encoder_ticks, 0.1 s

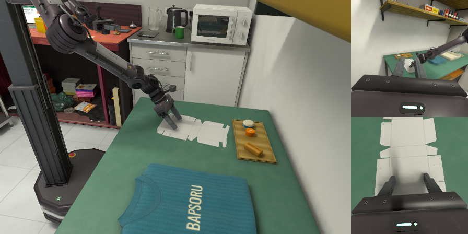R joints 28 31 -66 57 1 -40 90, 574 -297 21, 56 -27 -78, -44 -90 0, 70. L joints -54 57 -9 128 6 30 24, 321 123 341, 64 -77 0, -77 -64 0, 24. Torso joints 944. Base. Camera 398 -1103 568, 17 83 -53, 98 -18 4
2366,2396,1293,2695,2061,1588,3067,70,1430,2701,1950,3506,2112,2393,2324,24,944,0,0,2048

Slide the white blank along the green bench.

2392,2361,1312,2622,2042,1609,3063,70,1428,2702,1951,3507,2113,2394,2324,24,944,0,0,2048
